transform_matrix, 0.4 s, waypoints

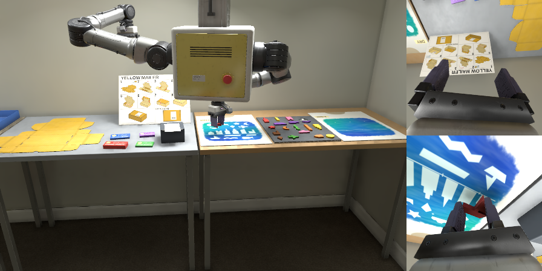R 302 25 67, 0 0 -100, -81 58 0, 40. L 366 515 446, 0 0 -100, 0 100 0, 94. Base. Camera -1267 -189 613, 92 17 -36, 18 -98 -1
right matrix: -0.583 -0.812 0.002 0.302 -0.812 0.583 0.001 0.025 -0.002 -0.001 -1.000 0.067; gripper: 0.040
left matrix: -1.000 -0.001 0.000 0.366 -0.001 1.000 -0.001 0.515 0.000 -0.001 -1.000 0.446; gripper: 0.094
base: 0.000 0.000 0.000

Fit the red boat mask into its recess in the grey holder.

right matrix: -0.887 -0.461 0.002 0.351 -0.461 0.887 0.002 -0.046 -0.003 0.001 -1.000 0.067; gripper: 0.034
left matrix: -1.000 -0.001 0.000 0.366 -0.001 1.000 0.000 0.515 0.000 0.000 -1.000 0.447
